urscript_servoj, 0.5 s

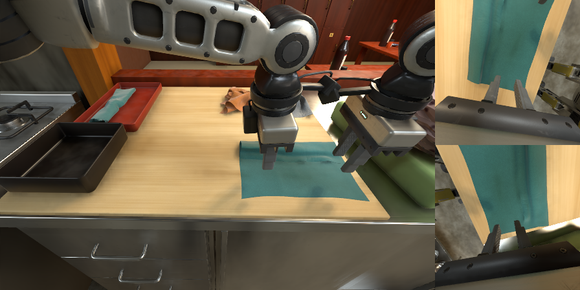R joints 124 62 -112 121 102 -86 -32, 384 -250 63, 12 0 -99, 99 -3 12, 30. L joints 117 1 -102 90 111 -73 -7, 390 -97 65, 12 -11 -99, -99 3 -12, 30. Torso joints 374. Base. Head 0 40. Camera 125 0 315, 77 0 -64, 0 -100 0
servoj([2.1619, 1.0901, -1.9487, 2.1181, 1.7727, -1.5020, -0.5617]) # right
rq_move(186) # right
servoj([2.0358, 0.0131, -1.7840, 1.5741, 1.9350, -1.2661, -0.1143]) # left
rq_move(186) # left
set_torso([0.374])
set_base([0.000, 0.000, 0.0000])
set_head([-0.0006, 0.6965])

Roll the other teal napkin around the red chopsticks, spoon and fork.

servoj([2.1305, 1.0901, -1.9598, 2.1258, 1.8120, -1.5213, -0.5592]) # right
servoj([1.9738, 0.0713, -1.7672, 1.6400, 1.9491, -1.2100, -0.1093]) # left
set_base([0.000, 0.000, 0.0001])
